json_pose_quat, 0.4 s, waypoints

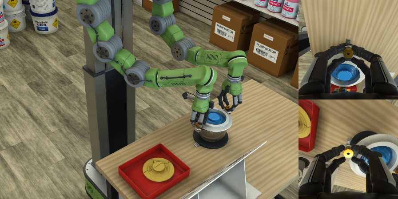R 520 41 980, 0 0 -100, -40 92 0, 15, tips 18 -15 146, 18 16 146, -18 16 146, -18 -16 146. L 523 238 981, 0 0 -100, 99 10 0, 15, tips 18 15 147, 18 -16 146, -18 -16 147, -18 16 147. Base. Camera 1319 -942 2049, -60 52 -60, 64 77 2
{"right": {"position": [0.520, 0.041, 0.980], "rotation": [0.000, -0.204, 0.979, 0.001], "gripper": 0.015, "thumb": [0.018, -0.015, 0.146], "index": [0.018, 0.016, 0.146], "middle": [-0.018, 0.016, 0.146], "ring": [-0.018, -0.016, 0.146]}, "left": {"position": [0.523, 0.238, 0.981], "rotation": [0.002, 0.670, 0.742, 0.000], "gripper": 0.015, "thumb": [0.018, 0.015, 0.147], "index": [0.018, -0.016, 0.146], "middle": [-0.018, -0.016, 0.147], "ring": [-0.018, 0.016, 0.147]}, "base": [0.000, 0.000, 0.000]}

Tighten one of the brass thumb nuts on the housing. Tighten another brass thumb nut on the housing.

{"right": {"position": [0.520, 0.042, 0.981], "rotation": [-0.002, -0.589, 0.808, 0.001], "ring": [-0.018, -0.015, 0.146]}, "left": {"position": [0.523, 0.238, 0.982], "rotation": [0.002, 0.283, 0.959, 0.000], "gripper": 0.016, "index": [0.018, -0.016, 0.147], "ring": [-0.018, 0.016, 0.146]}}
